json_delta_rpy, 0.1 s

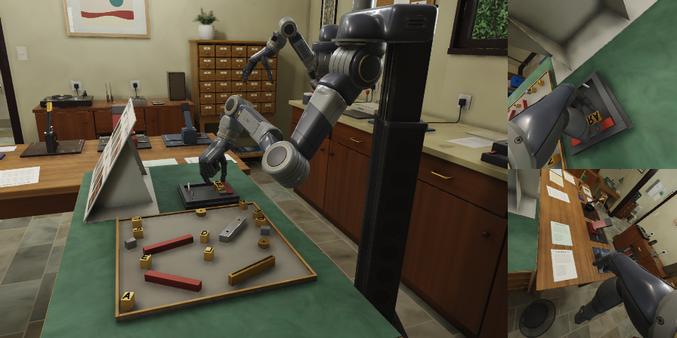R 340 -401 312, 0 0 -100, 97 -26 0, 96, tips 15 -12 123, 21 106 124, 4 106 125, -13 107 122, -28 104 102. L 453 76 41, -18 -7 -98, -90 -38 20, 16, tips 14 -26 124, 15 -69 126, 6 -45 64, -10 -42 57, -22 -41 52. Base. Camera 297 1156 446, 3 -95 -32, -100 -4 2

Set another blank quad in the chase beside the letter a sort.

{"left": {"position": {"x": 0.8, "y": 1.5, "z": 9.0}, "grip": 0.18, "middle": {"middle_x": 0.0, "middle_y": -0.3, "middle_z": 1.1}, "ring": {"ring_x": -0.4, "ring_y": -0.7, "ring_z": 0.9}, "little": {"little_x": 0.0, "little_y": -0.4, "little_z": 1.2}}}
